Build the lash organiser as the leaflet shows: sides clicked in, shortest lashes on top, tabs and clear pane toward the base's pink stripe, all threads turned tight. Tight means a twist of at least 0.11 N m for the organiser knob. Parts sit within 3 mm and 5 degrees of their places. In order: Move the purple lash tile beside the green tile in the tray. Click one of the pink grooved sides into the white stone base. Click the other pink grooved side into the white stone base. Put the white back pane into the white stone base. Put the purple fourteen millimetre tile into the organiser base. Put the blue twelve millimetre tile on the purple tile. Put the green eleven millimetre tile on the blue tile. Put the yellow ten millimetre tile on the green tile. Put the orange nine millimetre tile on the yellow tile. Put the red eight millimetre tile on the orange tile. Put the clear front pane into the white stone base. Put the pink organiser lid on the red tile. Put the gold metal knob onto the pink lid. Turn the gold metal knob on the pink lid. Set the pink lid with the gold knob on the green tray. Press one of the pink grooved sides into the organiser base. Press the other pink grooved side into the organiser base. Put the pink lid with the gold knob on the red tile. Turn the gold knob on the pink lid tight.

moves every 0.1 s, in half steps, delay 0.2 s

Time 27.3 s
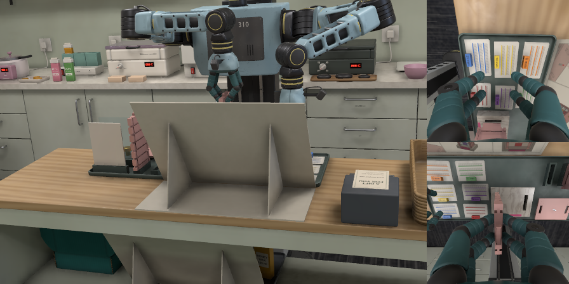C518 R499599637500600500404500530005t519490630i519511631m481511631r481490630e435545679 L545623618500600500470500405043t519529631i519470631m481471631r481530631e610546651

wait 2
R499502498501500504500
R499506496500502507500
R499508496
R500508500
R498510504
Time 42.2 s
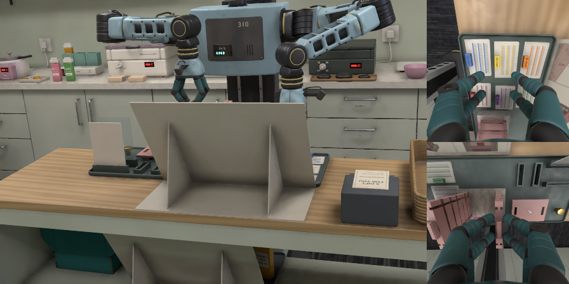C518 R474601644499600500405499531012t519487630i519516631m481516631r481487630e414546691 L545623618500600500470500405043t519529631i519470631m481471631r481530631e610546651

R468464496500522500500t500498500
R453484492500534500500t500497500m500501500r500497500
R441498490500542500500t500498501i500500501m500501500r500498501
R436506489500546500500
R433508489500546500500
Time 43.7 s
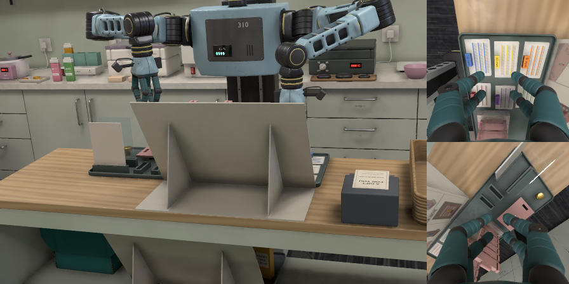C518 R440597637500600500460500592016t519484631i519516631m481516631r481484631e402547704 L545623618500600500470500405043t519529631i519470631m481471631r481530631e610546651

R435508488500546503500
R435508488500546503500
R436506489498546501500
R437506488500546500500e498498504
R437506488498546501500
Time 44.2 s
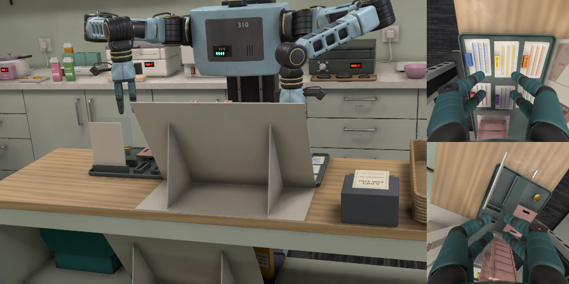C518 R426599633500600500494500600016t519484631i519516631m481516631r481484631e400548706 L545623618500600500470500405043t519529631i519470631m481471631r481530631e610546651

R440506489498542501500
R446506489498538501500
R458504493500528500500
hold
hold
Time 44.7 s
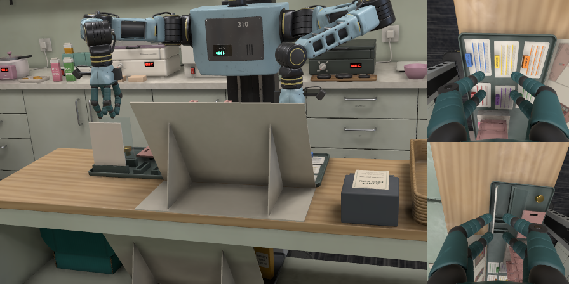C518 R413601631500600500526500597016t519484631i519516631m481516631r481484631e400549706 L545623618500600500470500405043t519529631i519470631m481471631r481530631e610546651

hold
hold
hold
hold
hold
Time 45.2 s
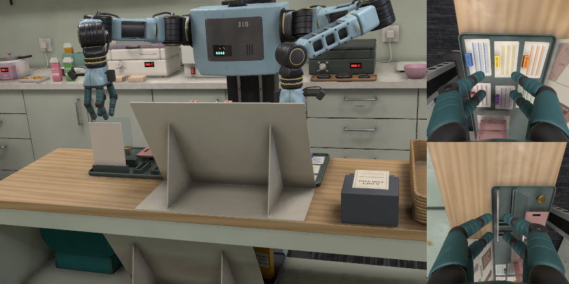C518 R411601630500600500530500595016t519484631i519516631m481516631r481484631e400549706 L545623618500600500470500405043t519529631i519470631m481471631r481530631e610546651

R501514502498502501500
R501526502
R501538502
R503538500500502500500
R501534502
R501524502500502500500
R502514503
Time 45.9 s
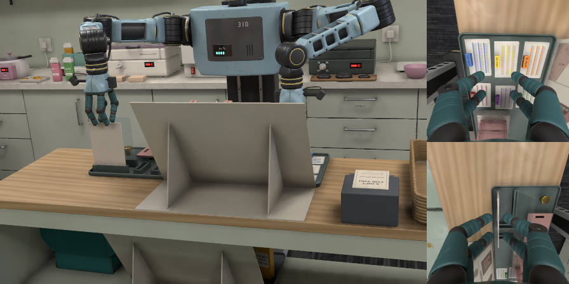C518 R411608630500600500531500595016t519484631i519516631m481516631r481484631e400551706 L545623618500600500470500405043t519529631i519470631m481471631r481530631e610546651

hold
R501500502
hold
hold
Rt500505500i500494500m500495500r500506500
hold
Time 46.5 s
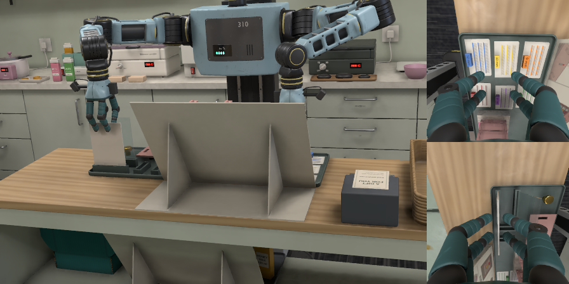C518 R411610630500600500532500595016t519484631i519516631m481516631r481484631e400552706 L545623618500600500470500405043t519529631i519470631m481471631r481530631e610546651

Rt500505500i500494500
Rt500505500i500494500m500495500r500506500
Rt500505500i500494500m500495500r500506500
Rt500505500i500495500r500506500
R500496503i500499499m500495500r500501499
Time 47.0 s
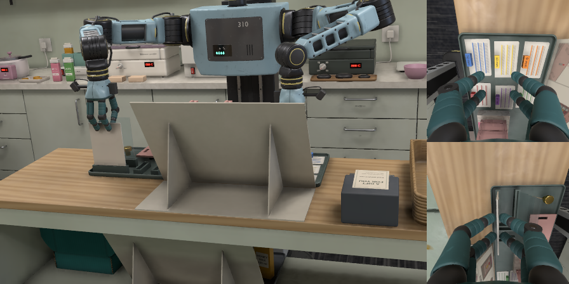C518 R411610630500600500532500595001t519491631i519508632m481510631r481491632e400552706 L545623618500600500470500405043t519529631i519470631m481471631r481530631e610546651

R500480503t500506497i500489495m500491496r500510495
R502462503t500517490i500471482m500474484r500527483
R505448504t500527481i500459467m500462469r500540468
R515444504t500529480i500458463m500460466r500541464
R534442503t500528480m500461466
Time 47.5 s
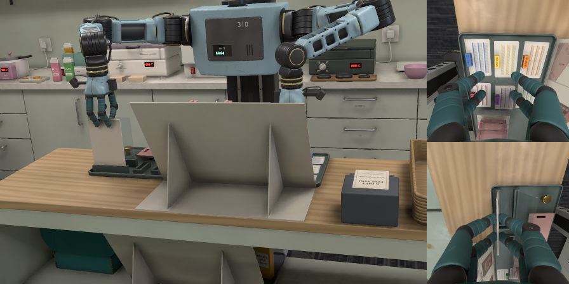C518 R412605630500600500532500595000t519494630i519506631m481507631r481494631e400550706 L545623618500600500470500405043t519529631i519470631m481471631r481530631e610546651

R557438504500500497500t500527481r500540465
R580432505499500496500
R597424505499500496500
R607416505499500496500
R612414506501500494500e537458469
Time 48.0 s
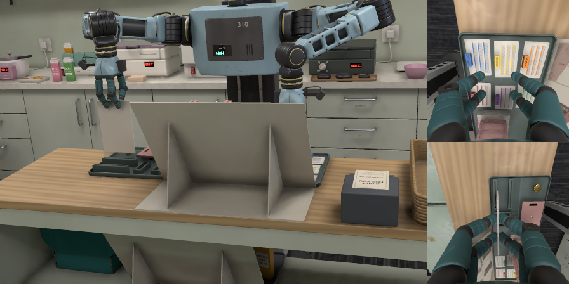C518 R426590630501600499532501595000t519494630i519506631m481506630r481494631e402545704 L545623618500600500470500405043t519529631i519470631m481471631r481530631e610546651

R612412506500500493500e541456468
R612414506
R612416506498500494500
R615420506498500494500
R619428508500500493500
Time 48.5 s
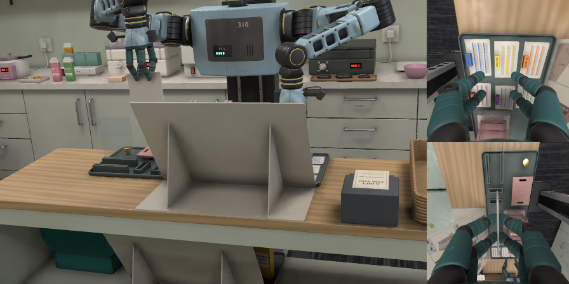C518 R448573631505600499532500595000t519494630i519506631m481506630r481494631e411536698 L545623618500600500470500405043t519529631i519470631m481471631r481530631e610546651

R623438511
R619454511501500494500
R606468511499500496500
R586480510498500494500
R566486510
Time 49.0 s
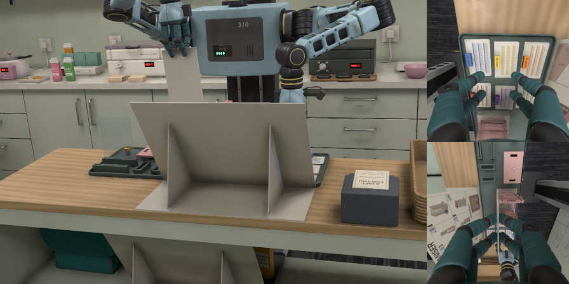C518 R474561632508600498532499595000t519494630i519506631m481506630r481494631e424529690 L545623618500600500470500405043t519529631i519470631m481471631r481530631e610546651

R539492507
hold
hold
hold
hold
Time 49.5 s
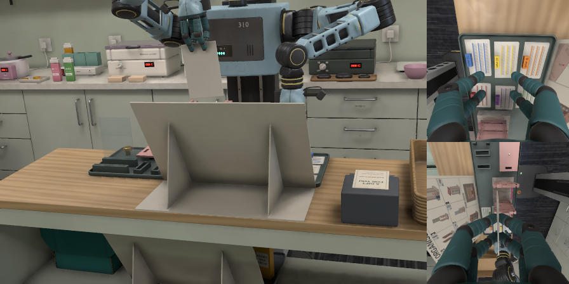C518 R483559633510600498532499595000t519494630i519506631m481506630r481494631e429528688 L545623618500600500470500405043t519529631i519470631m481471631r481530631e610546651

hold
hold
R499512506
R497524507500500497500
R497532507
R496532505
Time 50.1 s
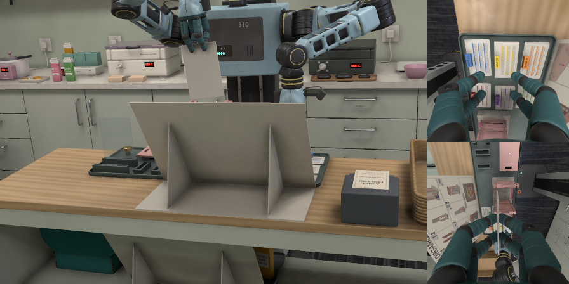C518 R483562633510599498532499595000t519494630i519506631m481506630r481494631e428529688 L545623618500600500470500405043t519529631i519470631m481471631r481530631e610546651

R492522506
R489512508
R489504508
R490500507
R492498506
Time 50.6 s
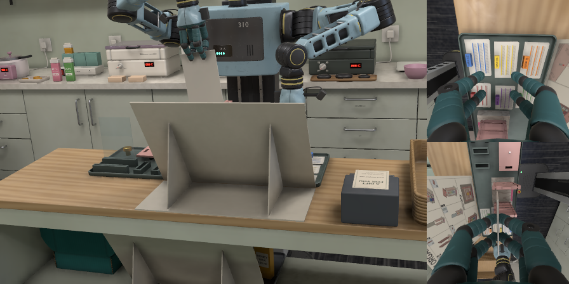C518 R481565634511599498532498595000t519494630i519506631m481506630r481494631e425531689 L545623618500600500470500405043t519529631i519470631m481471631r481530631e610546651

hold
hold
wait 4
R495500503t500526482i500458463m500461465
hold
hold
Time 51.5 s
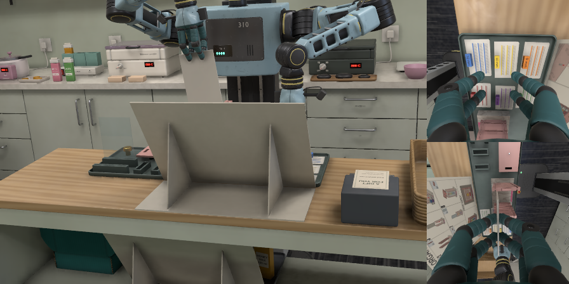C518 R481565634511599498532498595000t519494630i519506631m481506630r481494631e424531689 L545623618500600500470500405043t519529631i519470631m481471631r481530631e610546651

hold
R504498499
R509498496
R507500493
R502502489
R496504488
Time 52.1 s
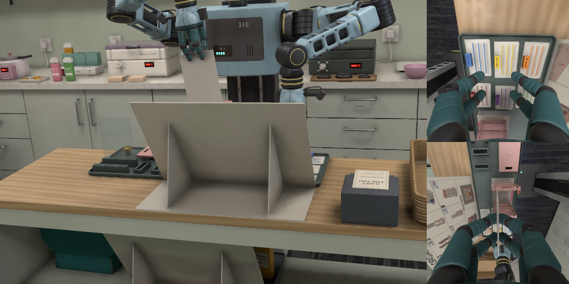C518 R482565633511599498532498595000t519494630i519506631m481506630r481494631e425531688 L545623618500600500470500405043t519529631i519470631m481471631r481530631e610546651

R493506487
R494504492
R495502496
R498498504
R499494513
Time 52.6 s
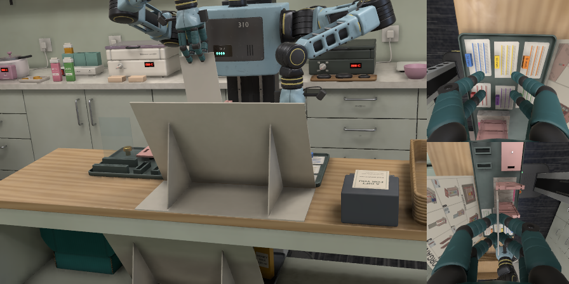C518 R481567630511599498532498595000t519494630i519506631m481506630r481494631e426532687 L545623618500600500470500405043t519529631i519470631m481471631r481530631e610546651

R502492520
R503492525
R502496520
R499500513501498502500
R497502502501496504500
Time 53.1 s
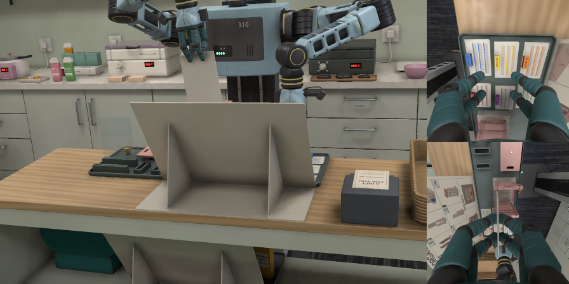C518 R481566633511599498532498595000t519494630i519506631m481506630r481494631e425531689 L545623618500600500470500405043t519529631i519470631m481471631r481530631e610546651

R498506497503496508500
R503508493503498510500
R508508497503498510500
hold
R502502503
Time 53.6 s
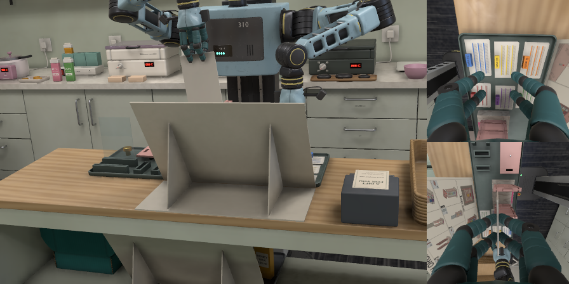C518 R482567632507600500530498595000t519494630i519506631m481506630r481494631e428531687 L545623618500600500470500405043t519529631i519470631m481471631r481530631e610546651

hold
hold
hold
R498502501501502502500
R498502501501504502500
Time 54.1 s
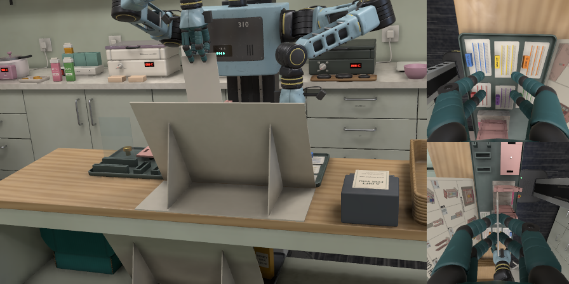C518 R482567632505600500529499596000t519494630i519506631m481506630r481494631e429530687 L545623618500600500470500405043t519529631i519470631m481471631r481530631e610546651

R498502501501506502500
R498502501500506503500
R498502501500506503500
R497502500
R498502501501504502500
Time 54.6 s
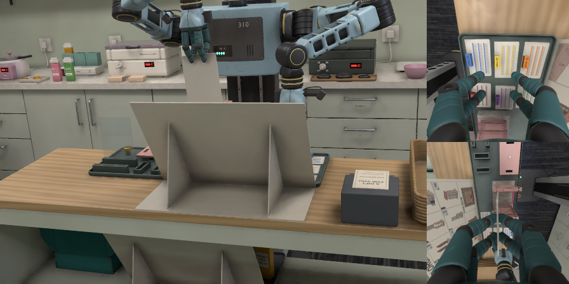C518 R482567632505600500533498594000t519494630i519506631m481506630r481494631e429530687 L545623618500600500470500405043t519529631i519470631m481471631r481530631e610546651

hold
hold
hold
R497502502498502501500
R498502501498504501500
hold
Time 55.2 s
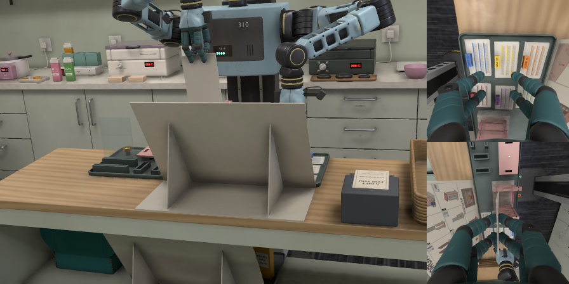C518 R482567632505600500535498594000t519494630i519506631m481506630r481494631e429530686 L545623618500600500470500405043t519529631i519470631m481471631r481530631e610546651

hold
hold
R497502502500502503500
R497502502501504502500
hold
hold
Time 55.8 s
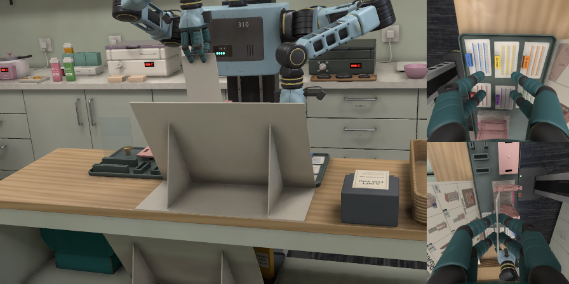C518 R482567631505600500537498593000t519494630i519506631m481506630r481494631e429530687 L545623618500600500470500405043t519529631i519470631m481471631r481530631e610546651

hold
R500502503500498503500
hold
R501502504500496503500
R499502506498494501500
R499502506498494501500
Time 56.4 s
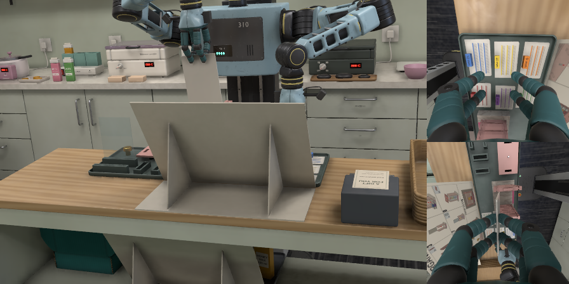C518 R482567631505600500537498593000t519494630i519506631m481506630r481494631e429530686 L545623618500600500470500405043t519529631i519470631m481471631r481530631e610546651

R499502506498494501500
R499502506501494502500
R499502506501494502500
R499502506501494502500
R499502506501494502500t500526483i500458462m500461465r500540466
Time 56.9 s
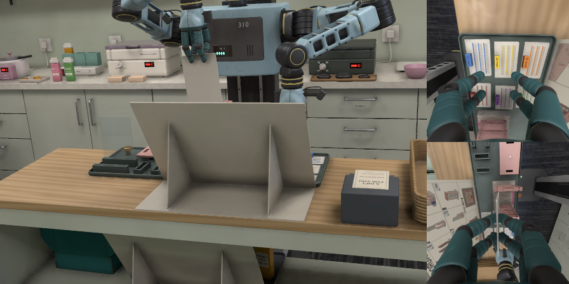C518 R482567632505600500532498595000t519494630i519506631m481506630r481494631e429530687 L545623618500600500470500405043t519529631i519470631m481471631r481530631e610546651

hold
hold
hold
R499502506500498503500
R499502506500496503500
hold
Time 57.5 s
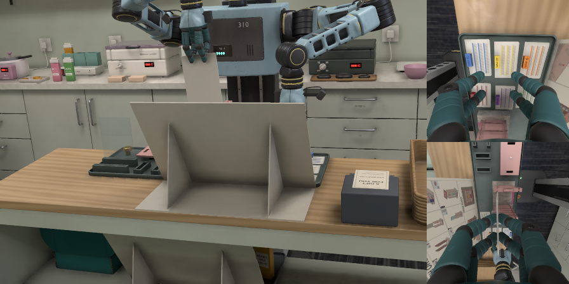C518 R482567632505600500530498595000t519494630i519506631m481506630r481494631e429530687 L545623618500600500470500405043t519529631i519470631m481471631r481530631e610546651

R499502506500496500500
hold
hold
hold
R498502504501496502500e504494499
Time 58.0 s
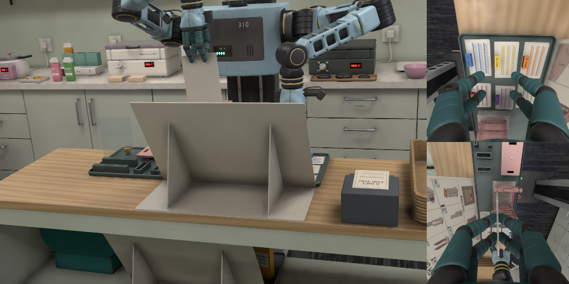C518 R482567632505600500528499596000t519494630i519506631m481506630r481494631e429530687 L545623618500600500470500405043t519529631i519470631m481471631r481530631e610546651

R499502506
R499502506501496502500
hold
hold
R500490503
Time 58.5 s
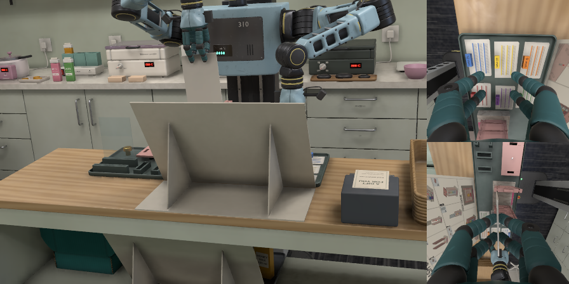C518 R483567633505600500526499597000t519494630i519506631m481506630r481494631e429530687 L545623618500600500470500405043t519529631i519470631m481471631r481530631e610546651

R500480503
R497468502500502497500
R495466503499506496500
R492474503497510492500
R494484502497512490500
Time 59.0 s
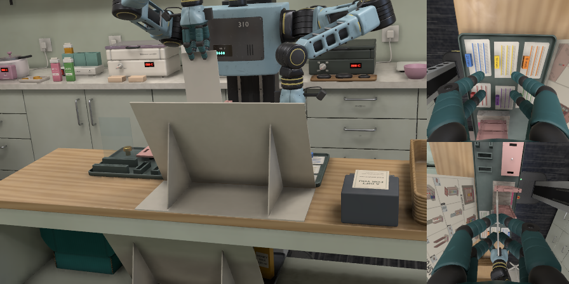C518 R482563632505600500526498597000t519494630i519506631m481506630r481494631e429528687 L545623618500600500470500405043t519529631i519470631m481471631r481530631e610546651

R494492502
R497496502499504496500
hold
hold
hold
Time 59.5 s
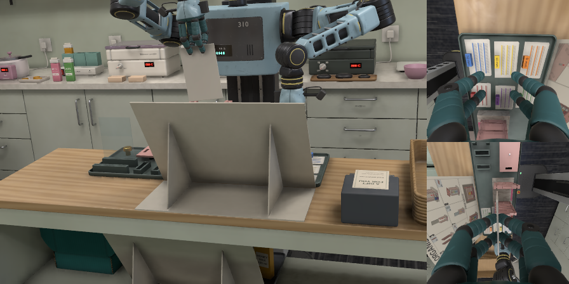C518 R482561632511599499532498595000t519494630i519506631m481506630r481494631e428528688 L545623618500600500470500405043t519529631i519470631m481471631r481530631e610546651

R499506506
R501514504499500498500
R501522504
R498524504
R493520505
R490512507
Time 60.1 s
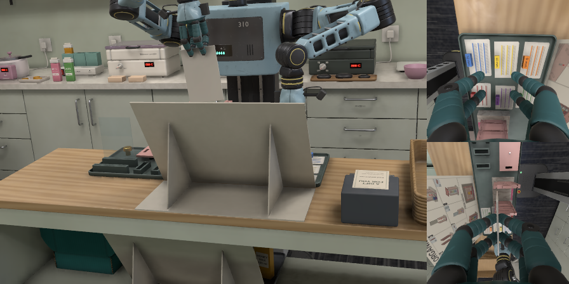C518 R482564632511599498532498595000t519494630i519506631m481506630r481494631e426529688 L545623618500600500470500405043t519529631i519470631m481471631r481530631e610546651

R489504508
R489500508
hold
R495498503
hold
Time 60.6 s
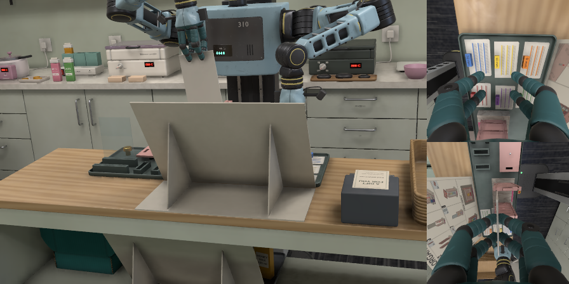C518 R480566633511599498532498595000t519494630i519506631m481506630r481494631e424530689 L545623618500600500470500405043t519529631i519470631m481471631r481530631e610546651

hold
R504498499
R509498496
R506500491
R500502490
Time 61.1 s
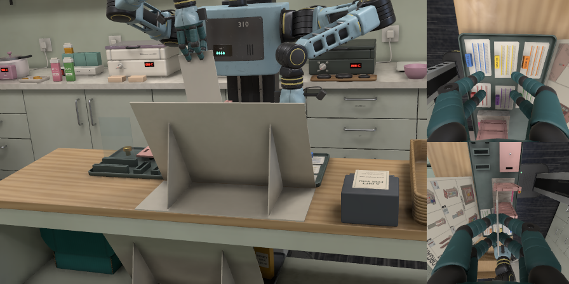C518 R481565633511599498532498595000t519494630i519506631m481506630r481494631e425530689 L545623618500600500470500405043t519529631i519470631m481471631r481530631e610546651

R496504488
R495506489
R494504492
R495502496
R498498504
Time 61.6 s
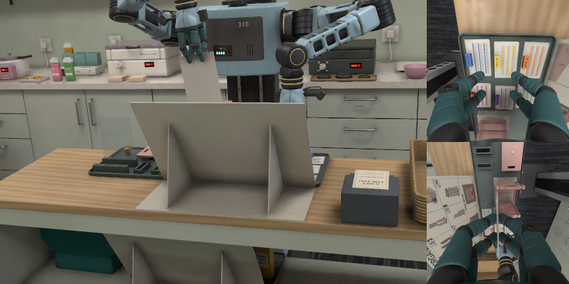C518 R481566629511599498532498595000t519494630i519506631m481506630r481494631e427531687 L545623618500600500470500405043t519529631i519470631m481471631r481530631e610546651

R501496512t500525484i500458461m500461464
R502492520
R502492523
R501494522
R499500513501498502500
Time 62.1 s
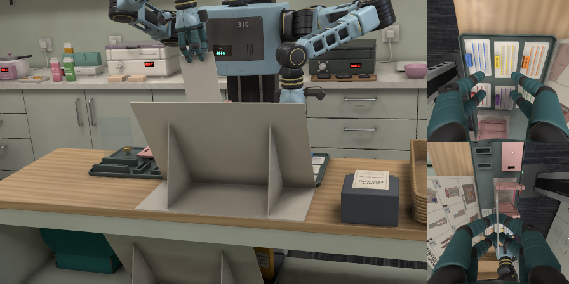C518 R481566631511599498532498595000t519494630i519506631m481506630r481494631e426531688 L545623618500600500470500405043t519529631i519470631m481471631r481530631e610546651

R498504504501496504500
R499506496503496508500
R504506495503498510500
R507508495503498510500
hold
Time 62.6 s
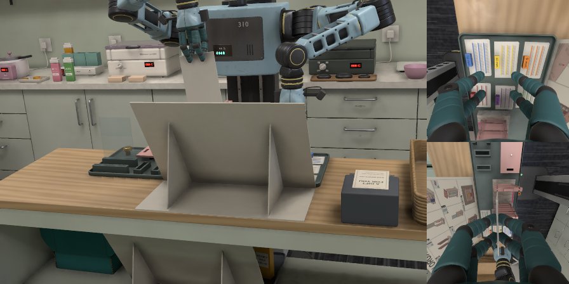C518 R481567632508600500530498595000t519494630i519506631m481506630r481494631e427530687 L545623618500600500470500405043t519529631i519470631m481471631r481530631e610546651

R503504500
R501504502
hold
hold
R501502502501502502500
R501502502501504502500
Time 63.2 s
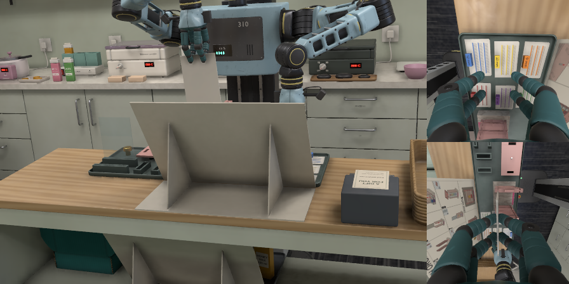C518 R482567631505600500530498595000t519494630i519506631m481506630r481494631e429530687 L545623618500600500470500405043t519529631i519470631m481471631r481530631e610546651

R500502500
R498502501498506501500
R497502500498506501500
R497502500498506501500
R498502501500504500500
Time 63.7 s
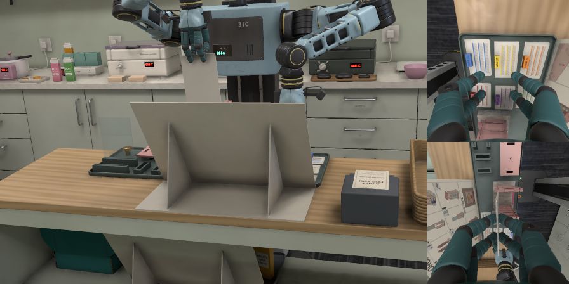C518 R482567631504600500533498594000t519493630i519505631m481506630r481494631e430530687 L545623618500600500470500405043t519529631i519470631m481471631r481530631e610546651

hold
hold
hold
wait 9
R501502502500498503500
R506506501501496504500
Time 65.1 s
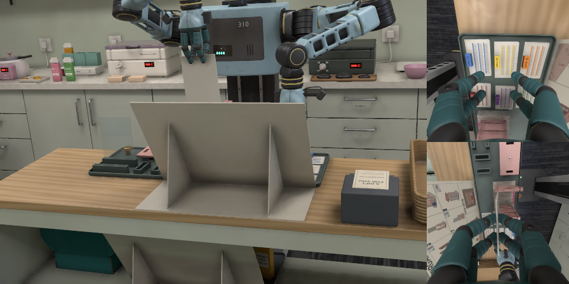C518 R482567631504600500534498594000t519493630i519505631m481506630r481494631e430530687 L545623618500600500470500405043t519529631i519470631m481471631r481530631e610546651

R510510500501496504500
R513510501501498504500
R510506500
hold
hold
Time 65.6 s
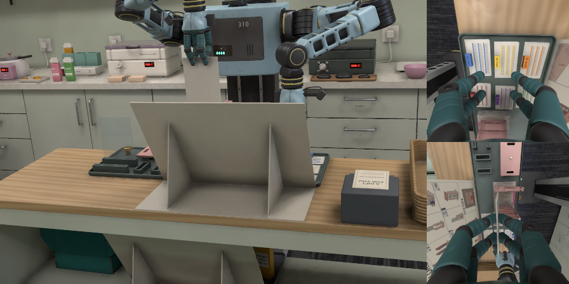C518 R484569630501600501533498595000t519493630i519505631m481506630r481494631e432530685 L545623618500600500470500405043t519529631i519470631m481471631r481530631e610546651

hold
R499510506
R499524506
R499542508497498500500
R497554507
R496568508
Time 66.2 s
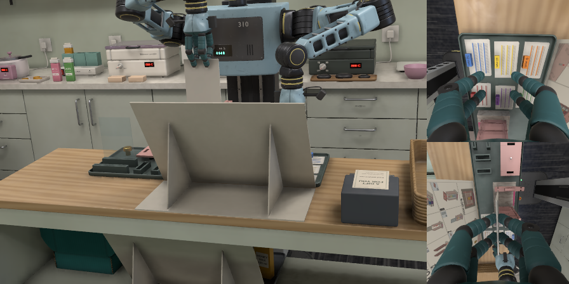C518 R484572631501600501532499595000t519493630i519505631m481506630r481494631e431531685 L545623618500600500470500405043t519529631i519470631m481471631r481530631e610546651

R497576507
R497584507
R499584506
R498578504
R498572504
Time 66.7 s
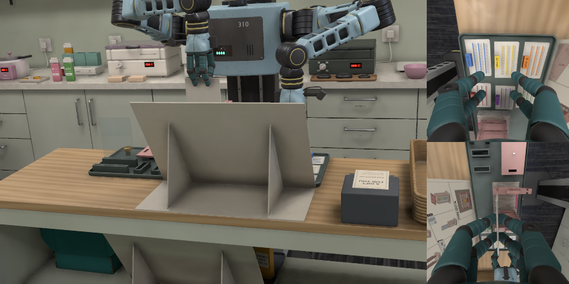C518 R484589631501600500532500595000t519494630i519505631m481506630r481494631e427538684 L545623618500600500470500405043t519529631i519470631m481471631r481530631e610546651

R498562504
R500554503
R500540503
R500528503
R498516504
